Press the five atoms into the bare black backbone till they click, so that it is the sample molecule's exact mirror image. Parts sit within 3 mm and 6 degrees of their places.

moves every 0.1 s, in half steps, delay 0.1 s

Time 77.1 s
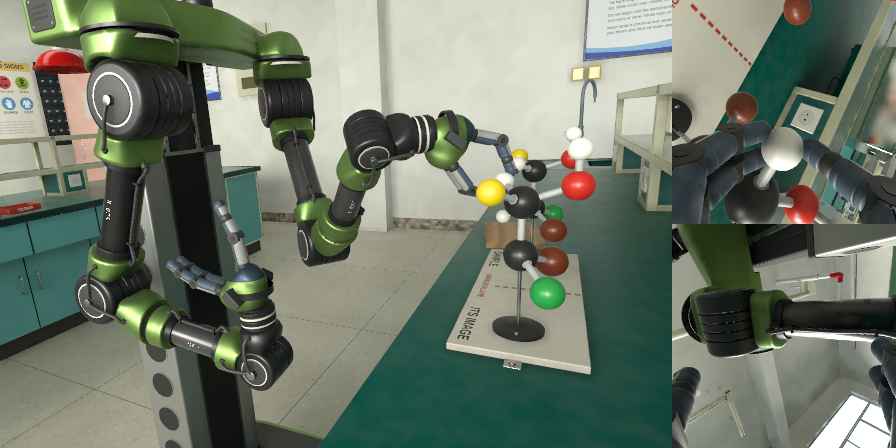C514 R441544422436427525432568527126t500425646i512574647m488574647e388572444 L568529428579561506560421511022t500521645i512482646m488481647e489565482

hold
L498498506t500481493i500514495m500516494
Lt500494498i500505498m500506498
Lt500501500i500499500m500499500
L496496505t500502500i500498500m500498500
L489488511t500503500i500497500m500497500
L476476518t500504500i500496500m500497500
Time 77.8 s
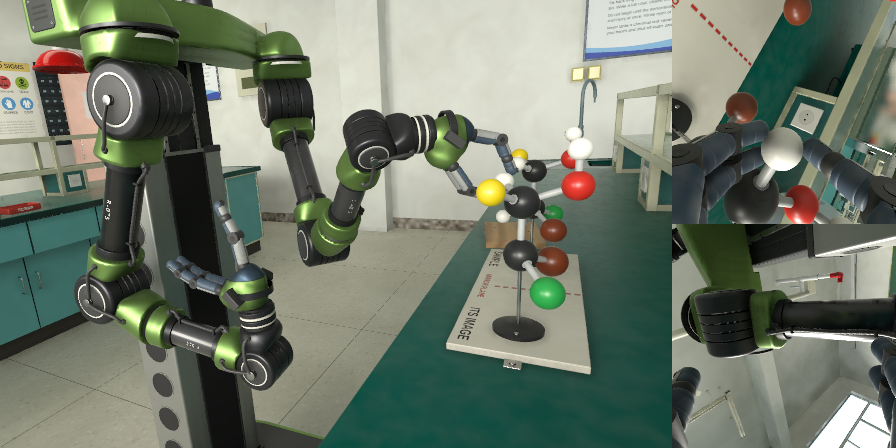C514 R441544423436427525432568527126t500425646i512574647m488574647e387572444 L568528428579561507560421512027t500523645i512479646m488478647e489565482

L465462523501500498500t500511500i500489500m500488499
L460452531503500497500t500509500m500488499
L479438546508502488500m500492499
L505426566511502476500m500498500
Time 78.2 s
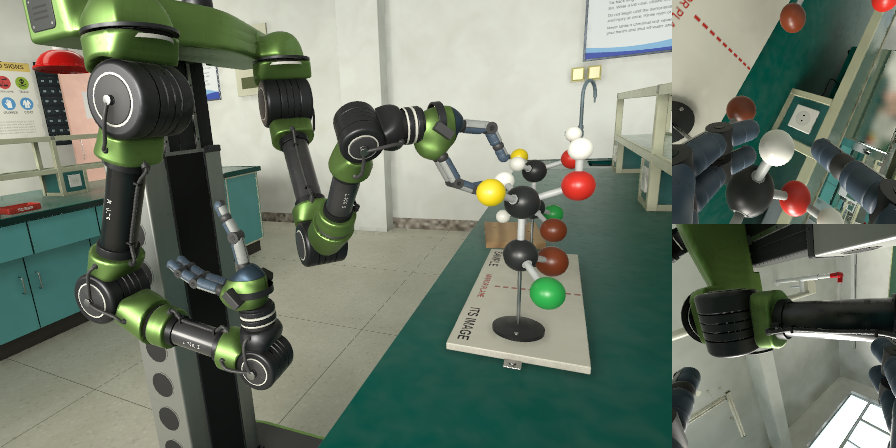C514 R441544423436427525432568527126t500425646i512574647m488574647e387572444 L563523431580560507559420511047t500532645i512470646m488467647e487566482

L534422586514504464500m500501500
L555422600516504457500
L565426609519504453500
L568430614520504451500
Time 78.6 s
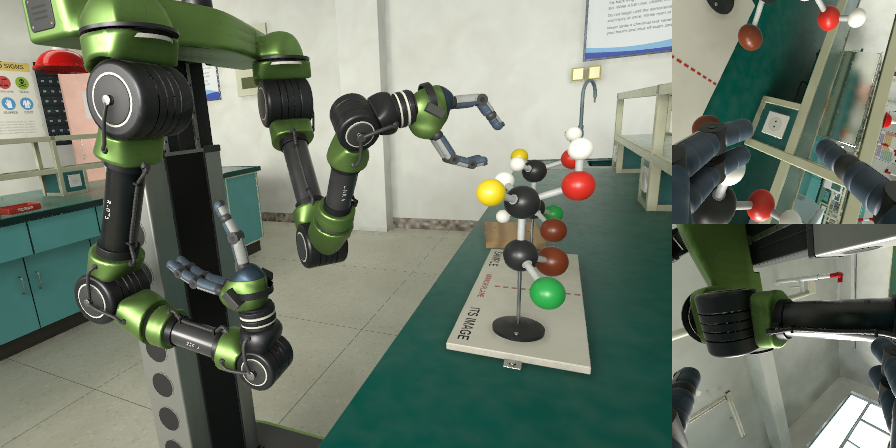C514 R441544423436427525432568527126t500425646i512574647m488574647e388572444 L569510444590544509543410503049t500533645i512468646m488467646e489569490

L564436621520504450500
L559442626522502450500
L553446631524500451500
L548452634525498453500
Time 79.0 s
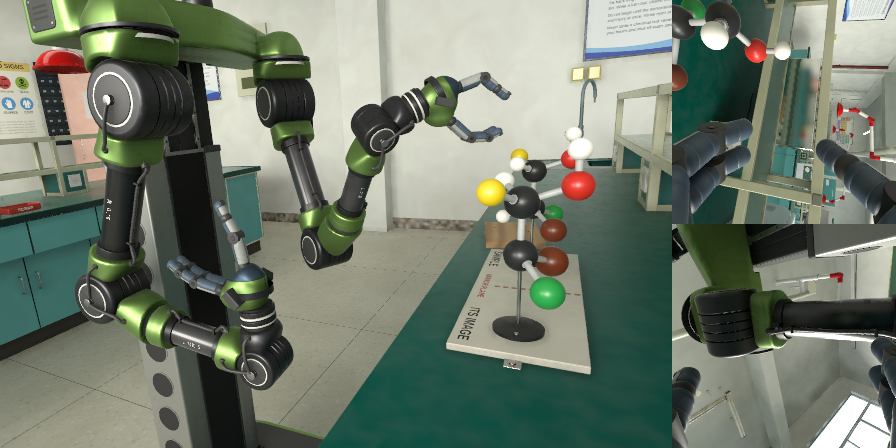C514 R441544423436427525432568527126t500425646i512574647m488574647e388572444 L578501461597521511521403493049t500534645i512468646m488467646e490574501

L545460639529498456500
L542468642532496459500
L539476645535494464500
L539486645538490469500
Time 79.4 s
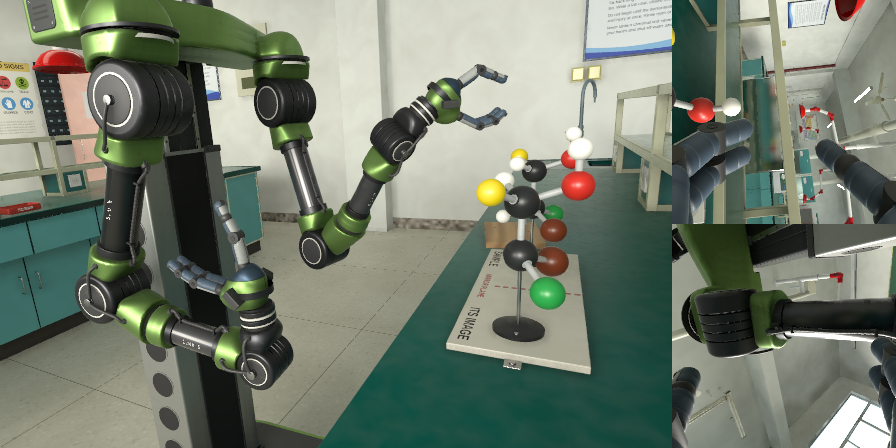C514 R441544423436427525432568527126t500425646i512574647m488574647e388572444 L587492486599492513495403475049t500534645i512468646m488467646e486579519

L539496644540490474500
L542506640543490479500
L547516637546490484500
L551526632546490490500
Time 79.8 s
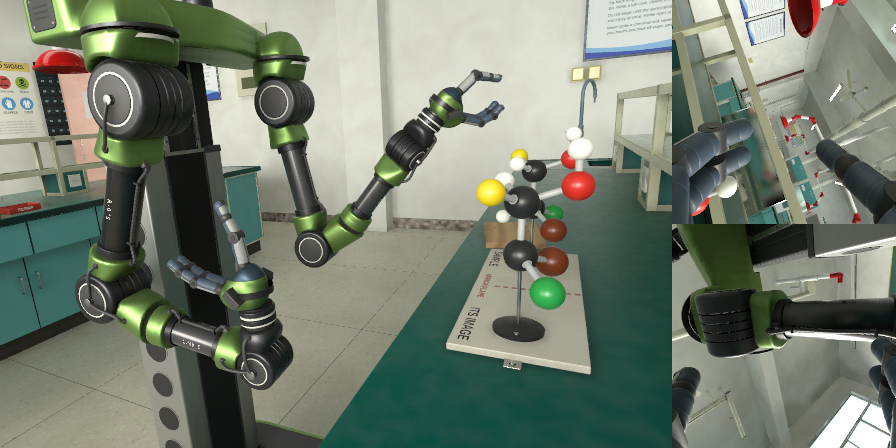C514 R441544423436427525432568527126t500425646i512574647m488574647e388572444 L594492508596474514483413454049t500534645i512468646m488467646e482580527

L556540627547492496500
L560550622548496501500
L563562619548500505500
L566572614549502509500
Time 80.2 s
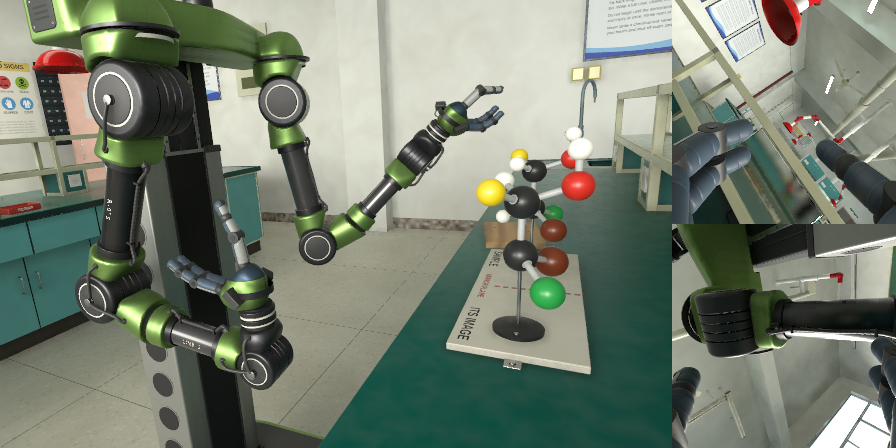C514 R441544423436427525432568527126t500425646i512574647m488574647e388572444 L603498529594469510483429432049t500534645i512468646m488467646e485579532

L566582607548504513500
L565588603548506515500
L563596596547510519500
L560602591546512521500
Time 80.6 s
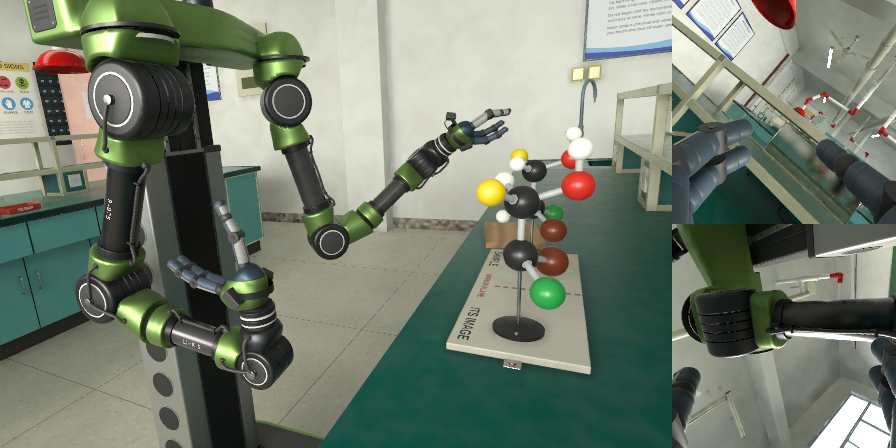C514 R441544423436427525432568527126t500425646i512574647m488574647e388572444 L613509544596472501485446417049t500534645i512468646m488467646e491578537

L556608584543514524500
L553612579543516526500
L546618573543518526500
L542620567543520526500
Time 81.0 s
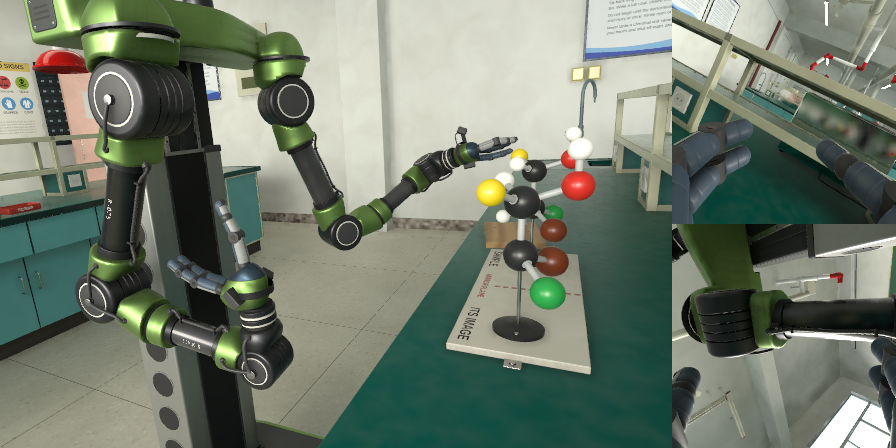C514 R441544423436427525432568527126t500425646i512574647m488574647e388572444 L624529559598487487483468407049t500534645i512468646m488467646e502573547

L535624561540522528500
L532624557538522527500
L527618547537520525500
L523606535532518519500
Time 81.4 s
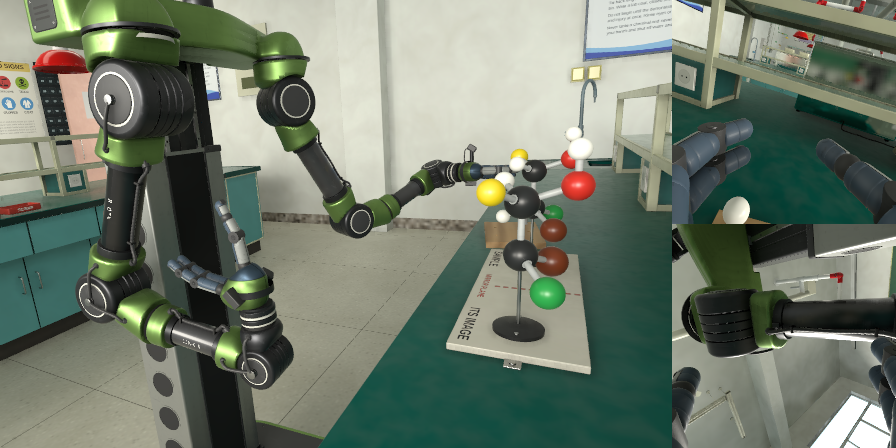C514 R441544423436427525432568527126t500425646i512574647m488574647e388572444 L630550569597505474475487404049t500534645i512468646m488467646e510568556

L518584526527514514500
L514560516521510508500
L508534508
hold
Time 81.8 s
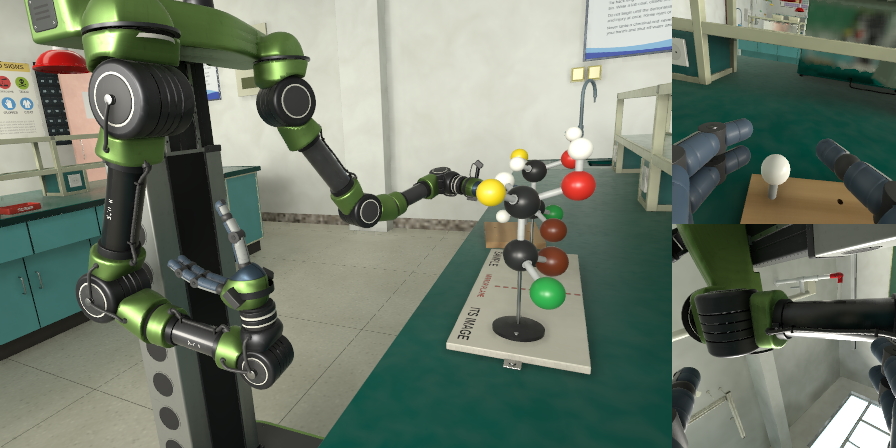C514 R441544423436427525432568527126t500425646i512574647m488574647e388572444 L633563573594516469469498405049t500534645i512468646m488467646e514564560

hold
hold
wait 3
L497496495
hold
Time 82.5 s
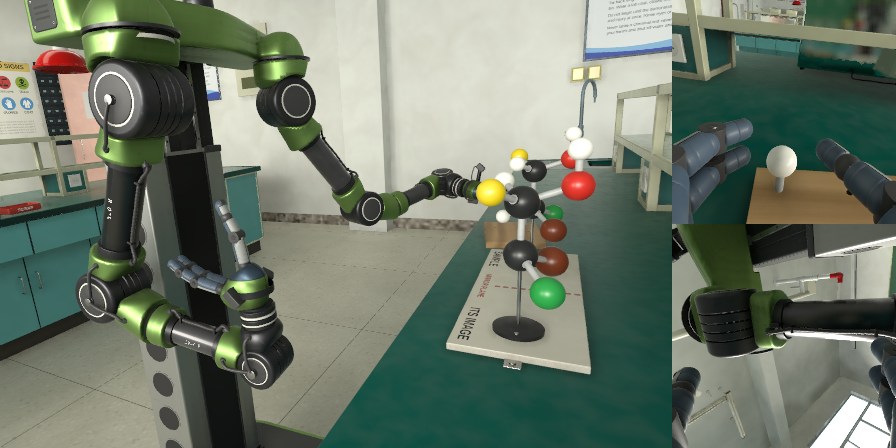C514 R441544423436427525432568527126t500425646i512574647m488574647e388572444 L634566574593517468468500405049t500534645i512468646m488467646e515563560

hold
hold
hold
L503508497
L508518492
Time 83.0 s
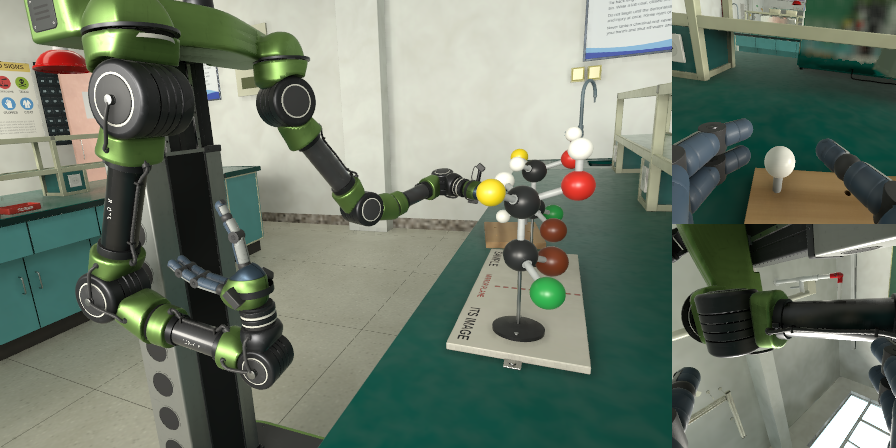C514 R441544423436427525432568527126t500425646i512574647m488574647e388572444 L634565573593517468468500405049t500534645i512468646m488467646e515563560

L515532490
L520536487
L522538489
L519534491t500496500i500504500m500504500
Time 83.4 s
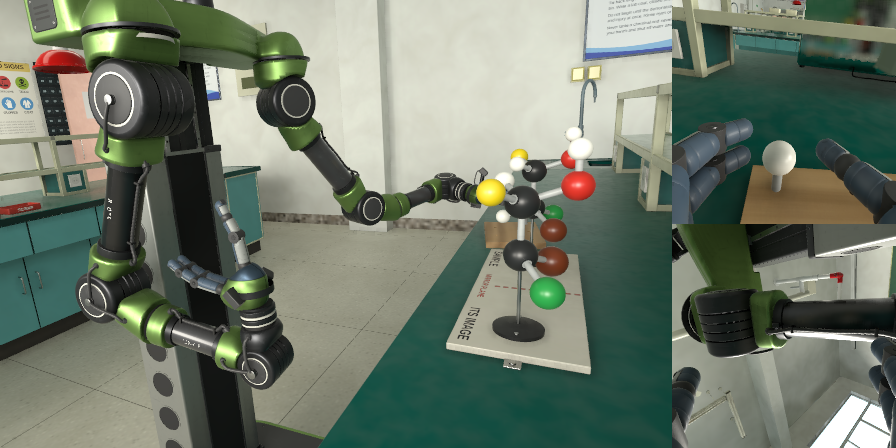C514 R441544423436427525432568527126t500425646i512574647m488574647e388572444 L636570572593517468468500405049t500534645i512468646m488467646e517563560

L517528492m500505500
L512522493t500495500i500504500
L508514494t500496500i500504500m500505500
Lt500496500i500504500m500505500
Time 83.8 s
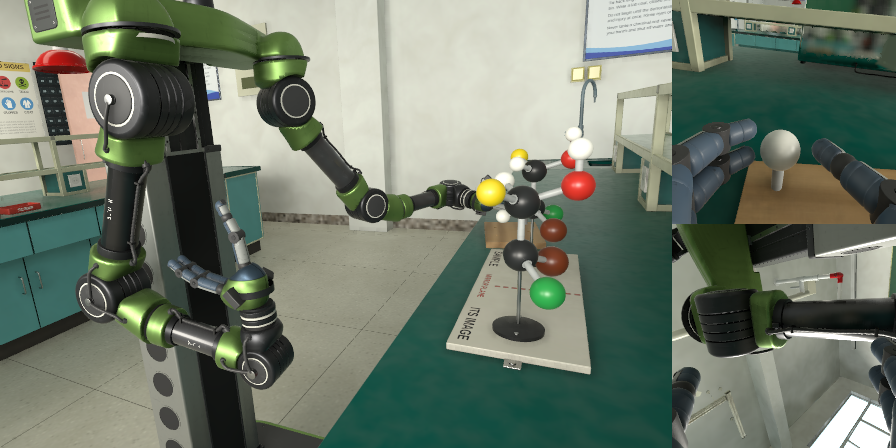C514 R441544423436427525432568527126t500425646i512574647m488574647e388572444 L639575571593517468468500405042t500530645i512471646m488471646e519561560

Lt500496500i500504500m500505500
Lt500496500i500504500m500505500
Lt500496500i500504500m500505500
Lt500496500i500504500m500505500
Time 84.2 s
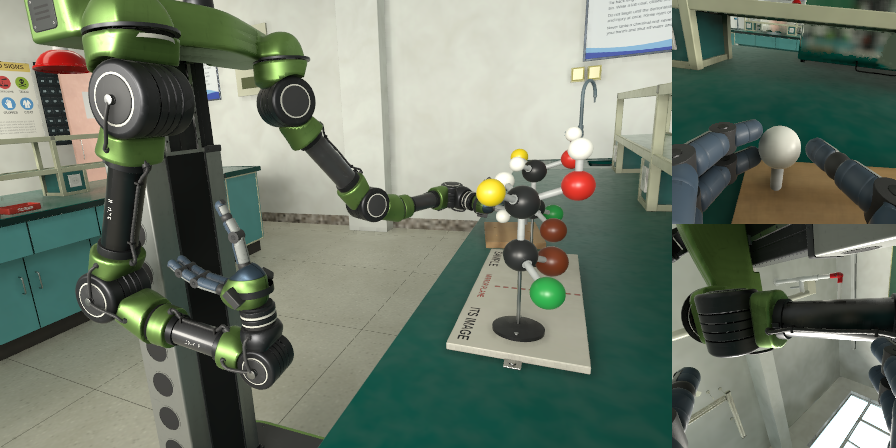C514 R441544423436427525432568527126t500425646i512574647m488574647e388572444 L640576570593517468468500405032t500525645i512476646m488476646e520560560

Lt500496500i500504500m500505500
L498494499t500501500i500504500m500499500
L498486499t500496499i500502500m500503499
L498476499t500486495i500509497m500511496
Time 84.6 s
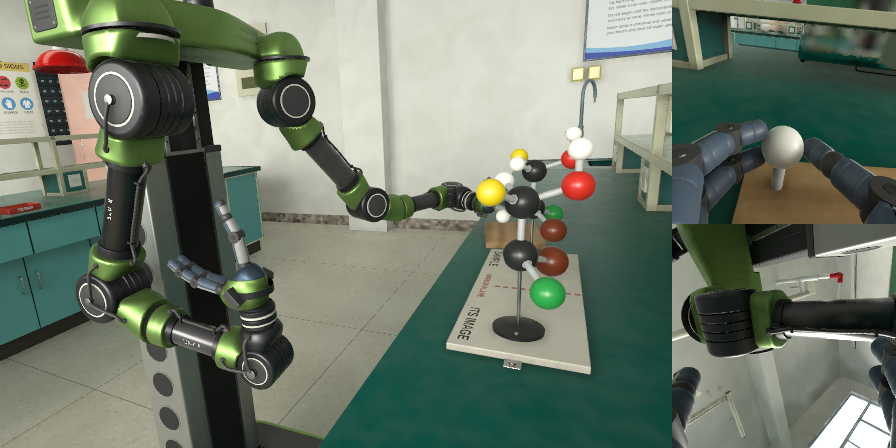C514 R441544423436427525432568527126t500425646i512574647m488574647e388572444 L640576570593517468468500405027t500523646i512479646m488479647e520560560

L498462499t500481492i500512495m500515495
L496454499t500483493i500513495
L496450499t500484494
L496452499m500515495
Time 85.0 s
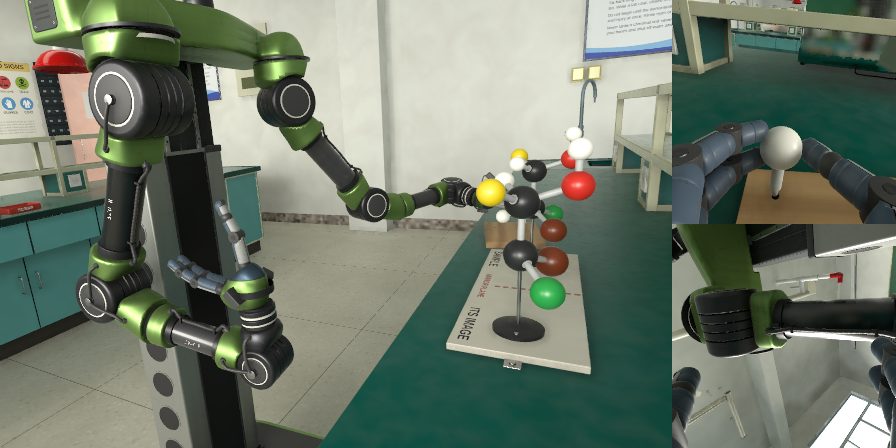C514 R441544423436427525432568527126t500425646i512574647m488574647e388572444 L640571570593517468468500405023t500520644i512480646m488480646e519561560

L498466499
hold
hold
hold
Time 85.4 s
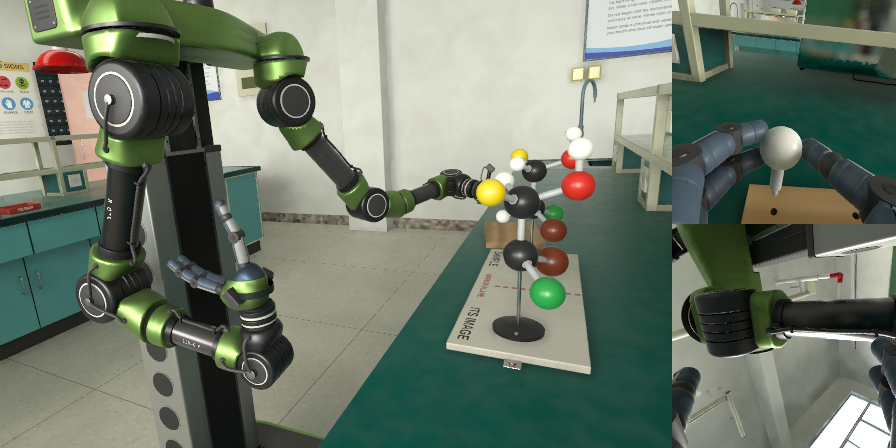C514 R441544423436427525432568527126t500425646i512574647m488574647e388572444 L640566570593517468468500405023t500520644i512480646m488480646e520560560

hold
L485488494501504496500
L473480486504508493500
L453468475511512484500
L435456464515516477500
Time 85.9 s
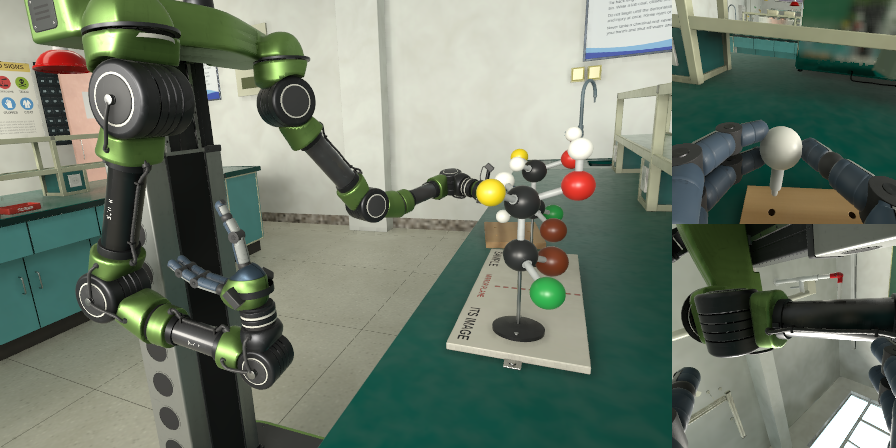C514 R441544423436427525432568527126t500425646i512574647m488574647e388572444 L638564569593516466466502406023t500520644i512480646m488480646e518562560

L420448451521518470500
L413442441522518465500t500484494i500515495m500516495
L409444431525518461500t500481493i500517494m500518494
L411446426526518459500t500479492i500519493m500520493
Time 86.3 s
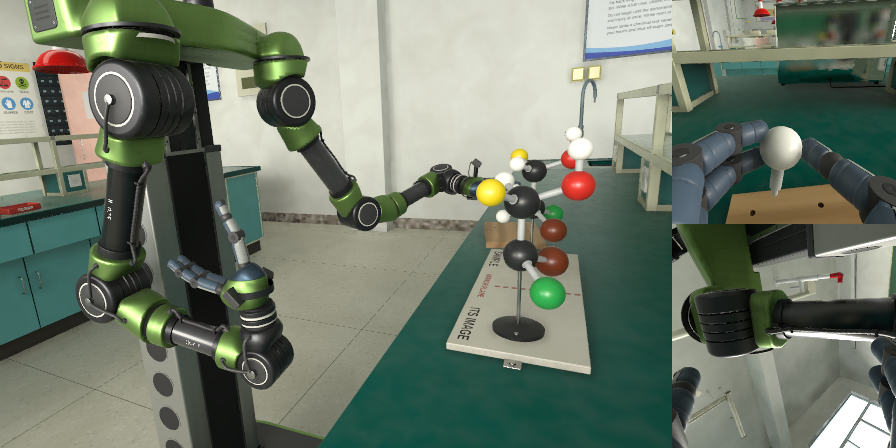C514 R441544423436427525432568527126t500425646i512574647m488574647e388572444 L626556562591505459459518411023t500520644i512480646m488480646e509569555

L412450422526520459500t500478491m500521492
L413452416524520459500m500520492
L416456413524520459500
L420460407524520459500
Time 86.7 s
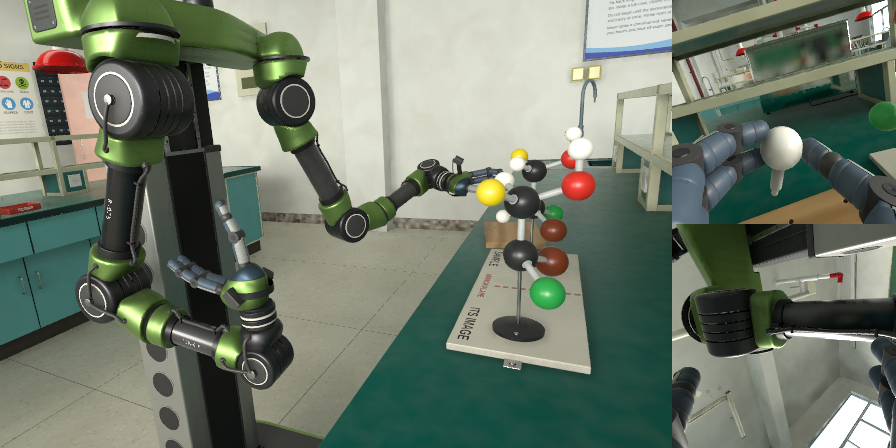C514 R441544423436427525432568527126t500425646i512574647m488574647e388572444 L614549550587494451457537418022t500520644i512480646m488481646e502573550

L421466404524522459500
L422470398524522459500
L425474394524522459500
L427478389523522461500
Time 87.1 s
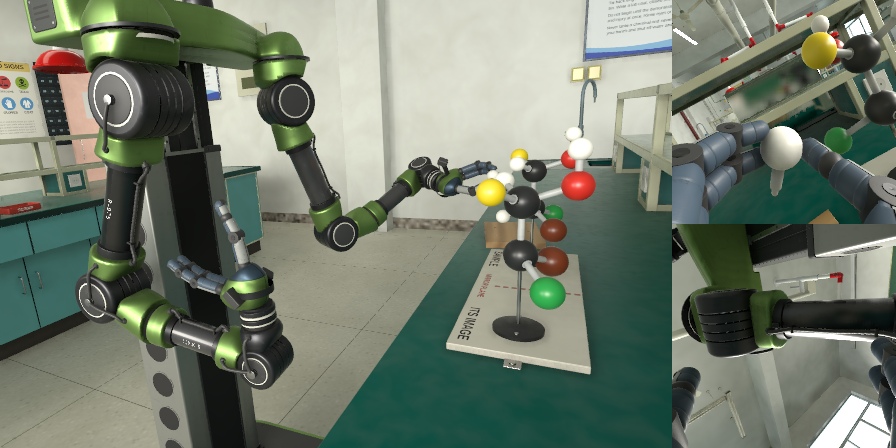C514 R441544423436427525432568527126t500425646i512574647m488574647e388572444 L601543535578482441459557429022t500520644i512480646m488481646e494576543

L428484385523524461500
L427490380523526461500
L428494377523528463500
L429498375523528463500
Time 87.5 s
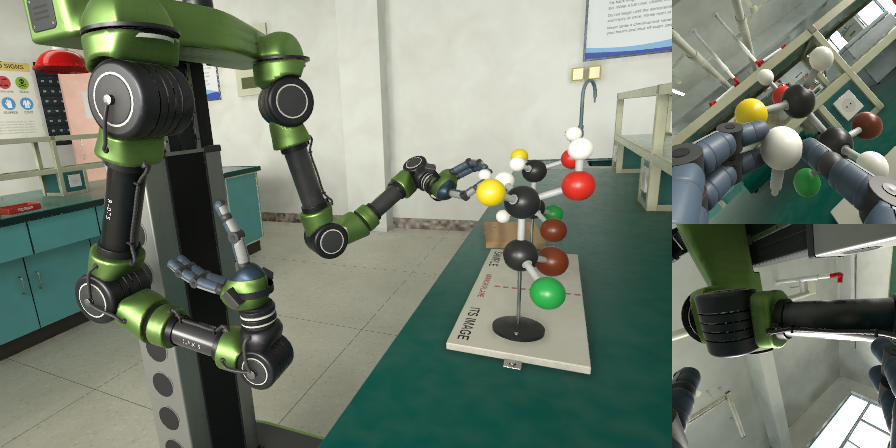C514 R441544423436427525432568527126t500425646i512574647m488574647e388572444 L589540516566475429466574442022t500520644i512480646m488481646e487579537

L431502375520530464500
L431506375520530464500
L433512376520532464500
L433516374520532466500
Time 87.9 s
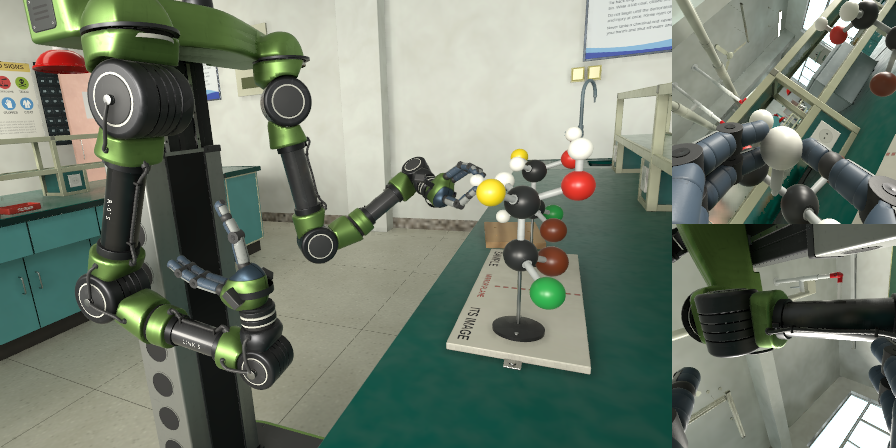C514 R441544423436427525432568527126t500425646i512574647m488574647e388572444 L578540496548473417474586457022t500520644i512480646m488481646e481580533

L434518376520532466500
L436522377520532466500
L438526379520532466500
L441528382518534465500
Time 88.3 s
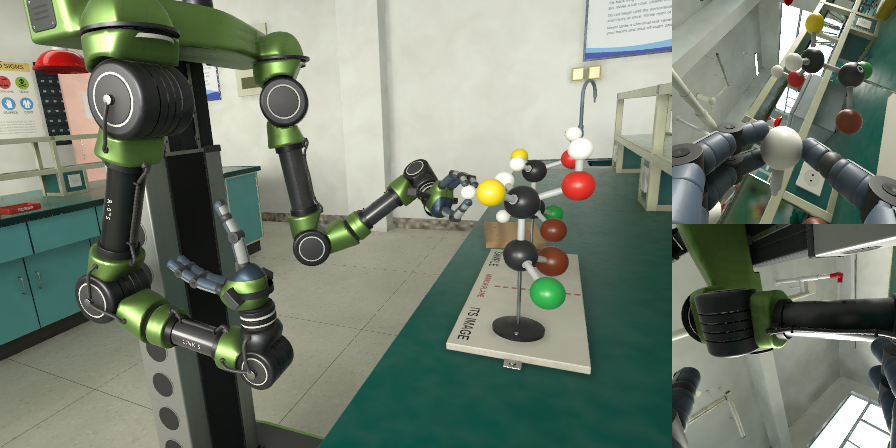C514 R441544423436427525432568527126t500425646i512574647m488574647e388572444 L568544475527475407485594471022t500520644i512480646m488481646e478580530

L445532383518534465500
L451534385518532465500
L455540386518532465500
L458542387518532464500
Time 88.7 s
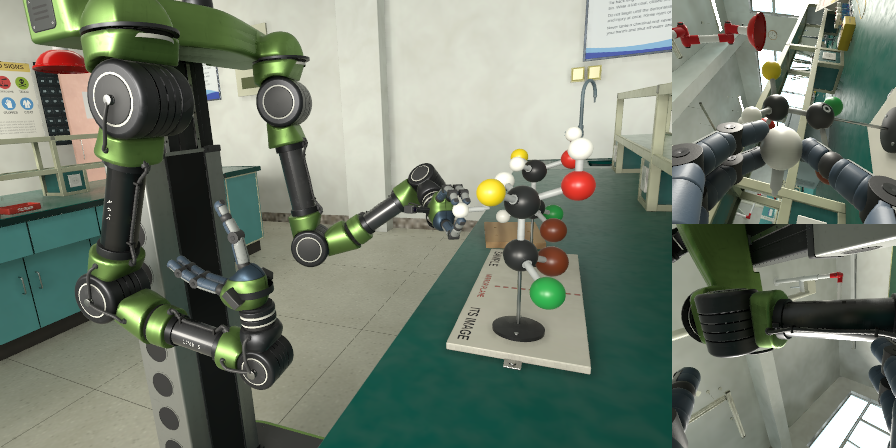C514 R441544423436427525432568527126t500425646i512574647m488574647e388572444 L557550453503483402501598483022t500520644i512480646m488481646e481580527

L465546387518530464500
L473548389518528464500
L481548397517526467500
L488546409516524471500
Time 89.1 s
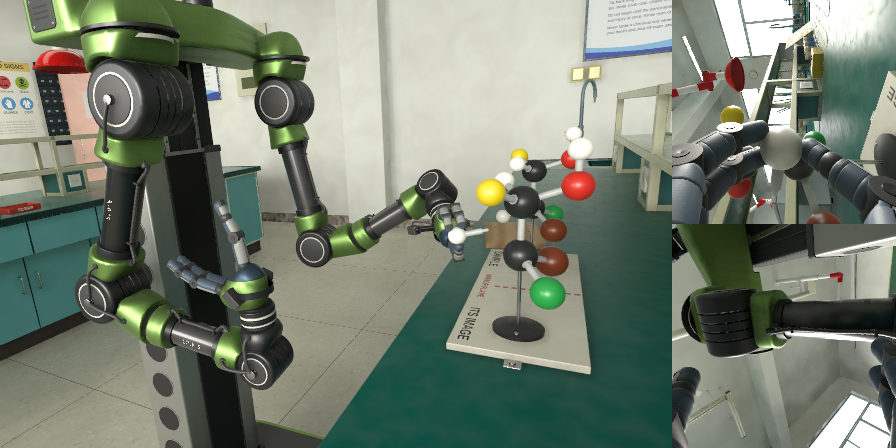C514 R441544423436427525432568527126t500425646i512574647m488574647e388572444 L552557435484494402519598491022t500520644i512480646m488481646e486579522

L492538429513518477500i500519492
L498528448509514484500
L498518470
hold
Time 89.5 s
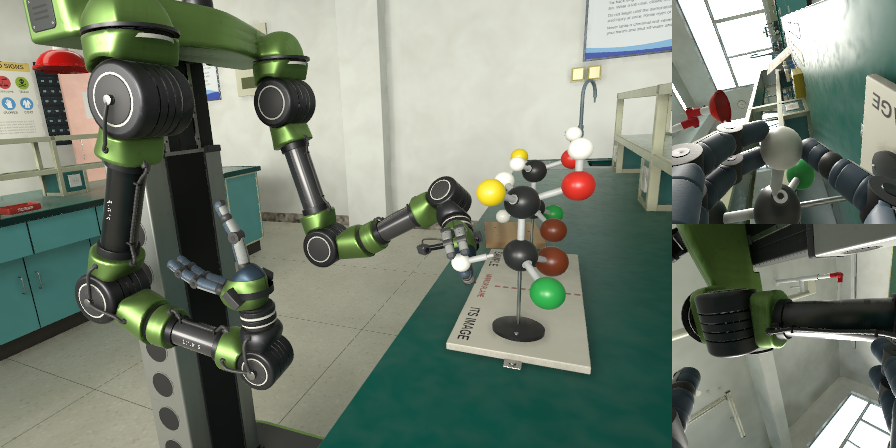C514 R441544423436427525432568527126t500425646i512574647m488574647e387572444 L551564423473503404530595494022t500520644i512480646m488481646e491577518

L499502498501500498500
hold
hold
hold
hold
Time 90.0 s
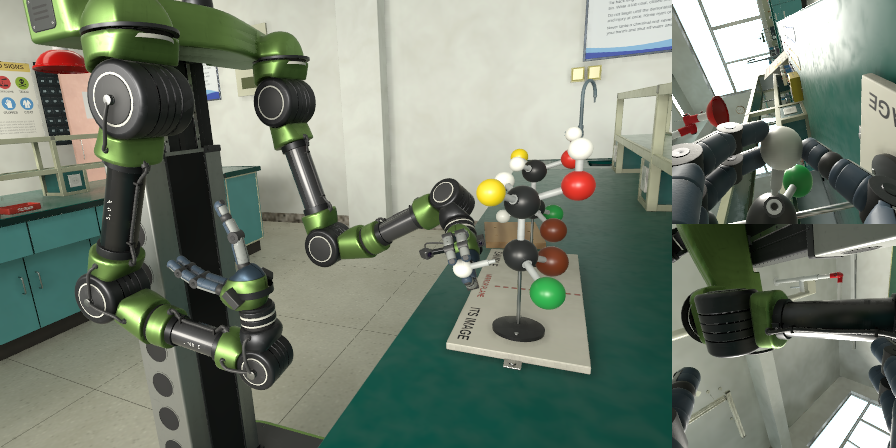C514 R441544423436427525432568527126t500425646i512574647m488574647e387572444 L551565422472504404531595495022t500520644i512480646m488481646e491577517

hold
L499500504
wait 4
L507496498
L511494497
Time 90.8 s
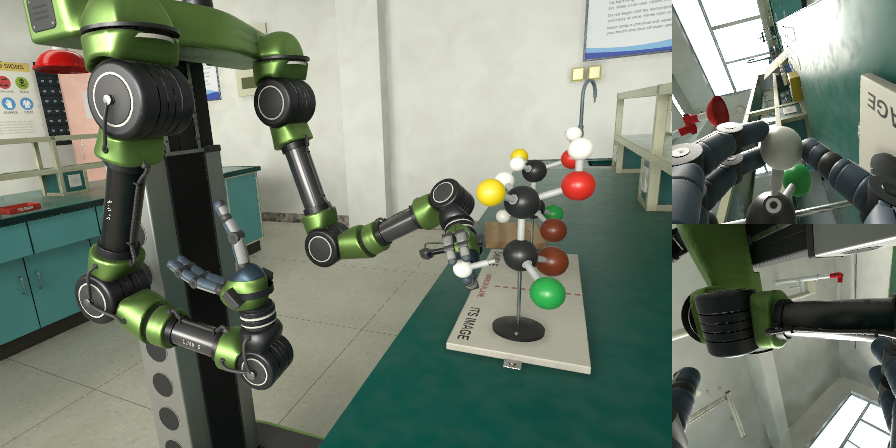C514 R441544423436427525432568527126t500425646i512574647m488574647e388572444 L551565423472504404531595495022t500520644i512481646m488481646e491577518

L516492494
L516494494
L514494494500498500500
L514494494
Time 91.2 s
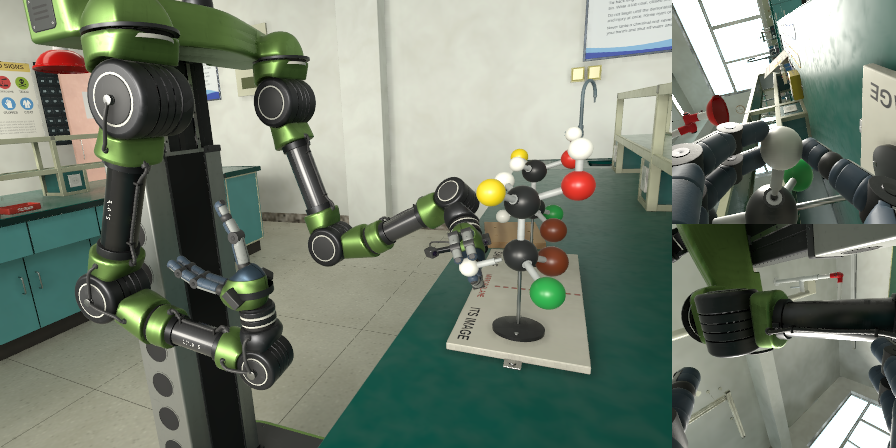C514 R441544423436427525432568527126t500425646i512574647m488574647e388572444 L553564422472504404531595495022t500520644i512481646m488481646e493577516

L512492493
L512492493
hold
hold
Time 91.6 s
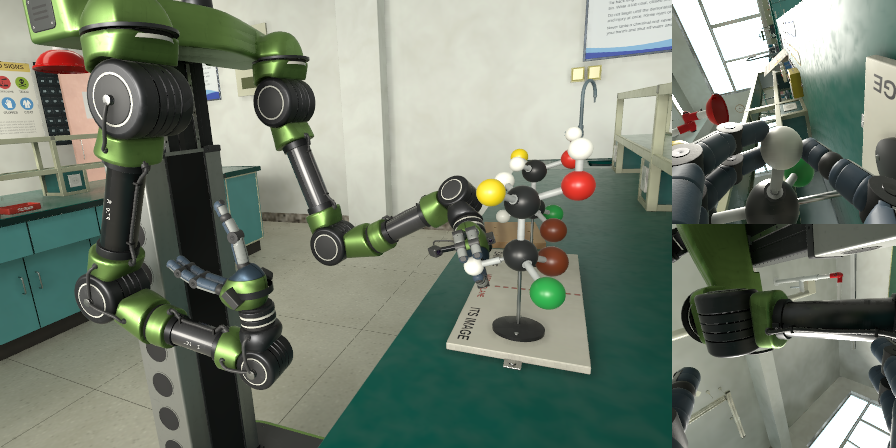C514 R441544423436427525432569527126t500425646i512574647m488574647e388572444 L555563421473504404531595495022t500520644i512480646m488481646e496576515

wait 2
L507496498
L511494497
L514492495
L514492494
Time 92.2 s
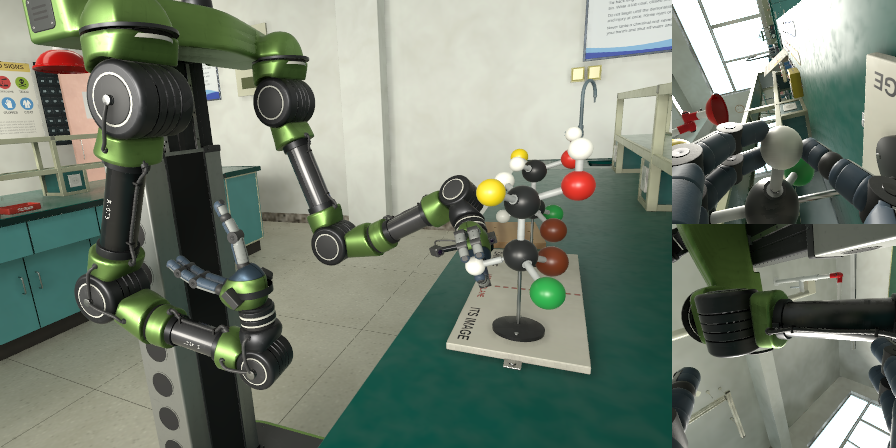C514 R441544423436427525432569527126t500425646i512574647m488574647e388572444 L556563420473504404531595495022t500520644i512480646m488481646e496576515

L517492492
L517492492
hold
Lt500477490i500518494m500519493
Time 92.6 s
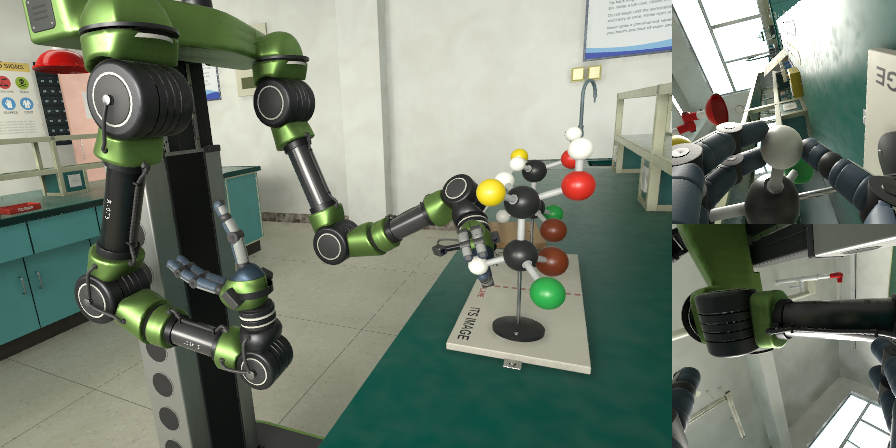C514 R440544423436427525432569527126t500425646i512574647m488574647e388572444 L557563420472504404531595495022t500520644i512480646m488481646e497575514

L507496498
L504498501
L499498502
L495500503
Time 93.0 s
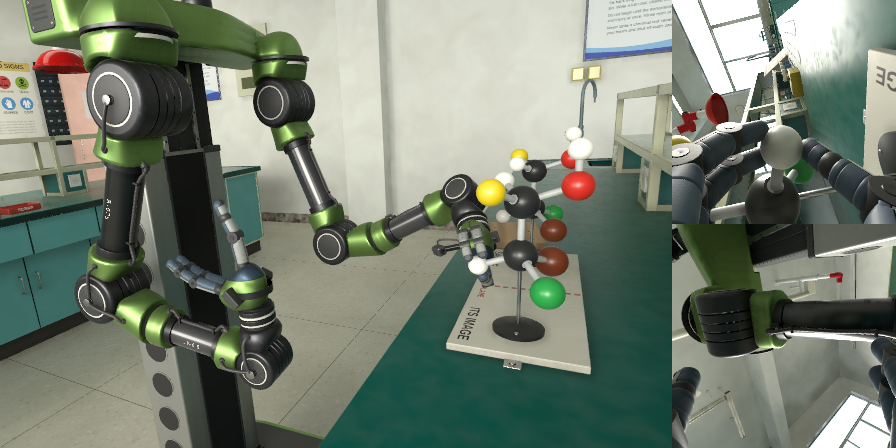C514 R441544423436427525432569527126t500425646i512574647m488574647e388572444 L557563420473504404531595495022t500520644i512480646m488481646e497575514

L495500503
hold
hold
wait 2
Lt500483493i500514495m500515494
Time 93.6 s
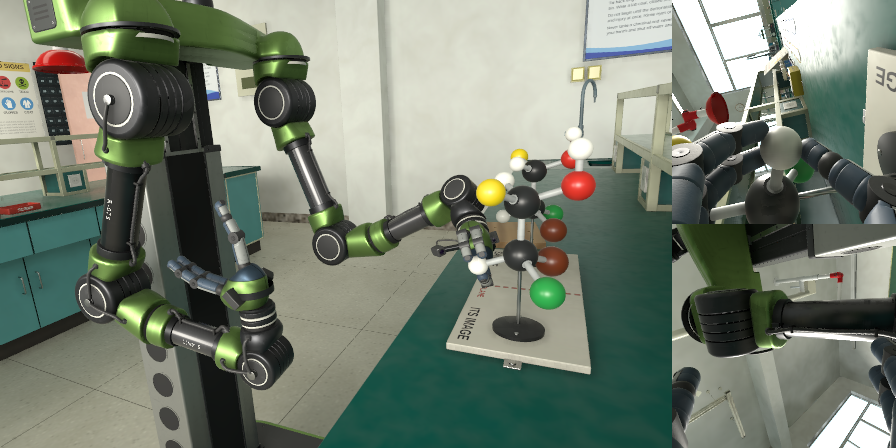C514 R441544423436427525432568527126t500425646i512574647m488574647e388572444 L556563420473504404531595495023t500520644i512480646m488480646e496576515

L498498501t500494498i500505499m500505499
Lt500501500i500499500m500499500
L496498505t500502500i500498500m500498500
L495500519t500503500i500497500m500497500
L492500537t500504500i500496500m500496500
L487500561t500511500i500490500m500489499
L483496578t500509501m500490500
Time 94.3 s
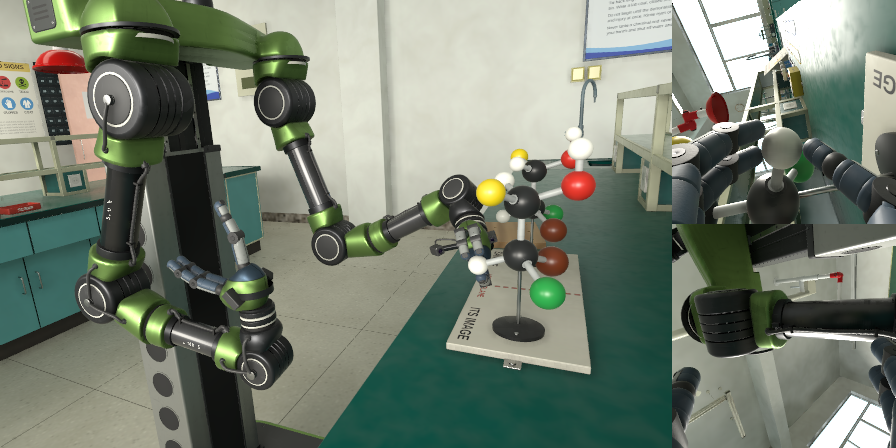C514 R441544423436427525432568527126t500425646i512574647m488574647e387572444 L556563422473504404531595495030t500524644i512477646m488476647e495576516

L474488594m500493500
L465480604
L461474603t500501500
L459472597t500501500
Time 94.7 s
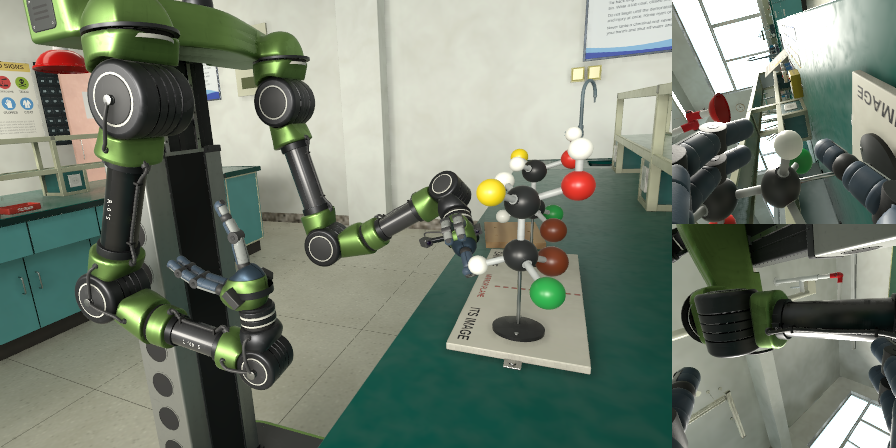C514 R441544423436427525432568527126t500425646i512574647m488574647e387572444 L552562436474504404531595495048t500533645i512468646m488468647e489578522

L464474577
L471480559
L482486535
hold
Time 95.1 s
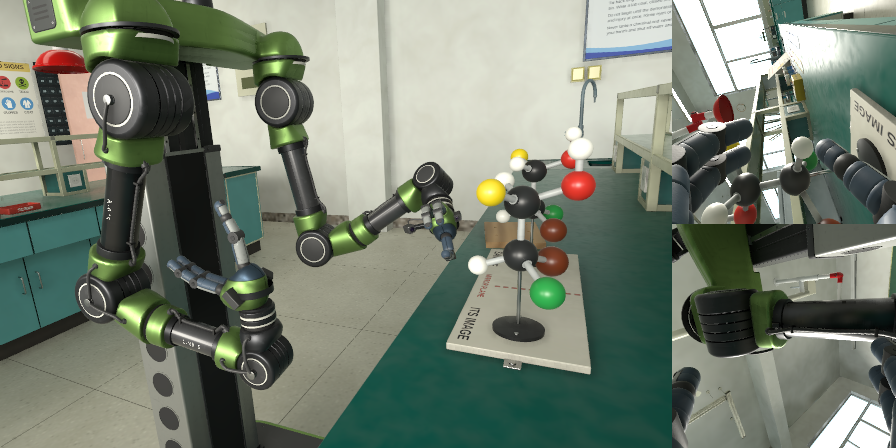C514 R441544423436427525432568527126t500425646i512574647m488574647e388572444 L546558450474504404531595495049t500533645i512468646m488467647e482580526

hold
hold
L498498501
hold
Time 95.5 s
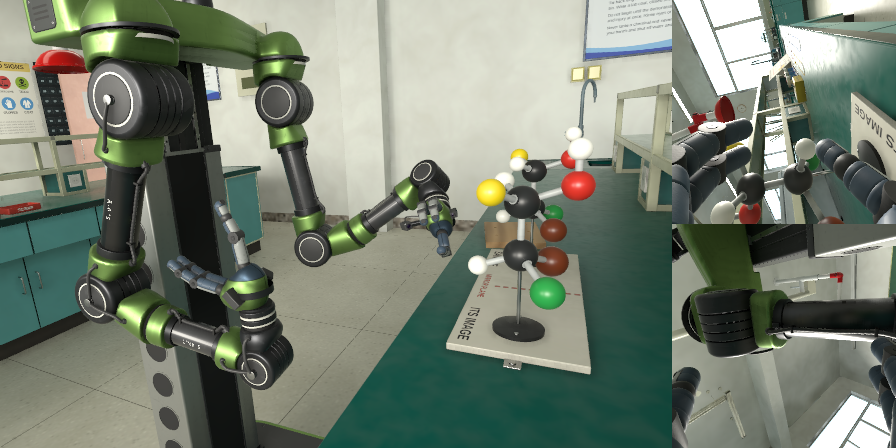C514 R441544423436427525432568527126t500425646i512574647m488574647e388572444 L546557452473504404531595495049t500533645i512468646m488467647e482580527

hold
hold
hold
hold
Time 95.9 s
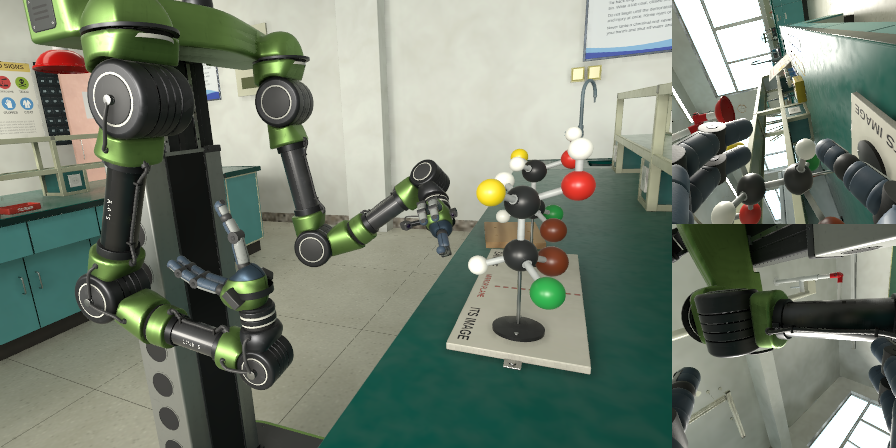C514 R441544423436427525432568527126t500425646i512574647m488574647e388572444 L546557452473504404531595495049t500533645i512468646m488467647e482580527

hold
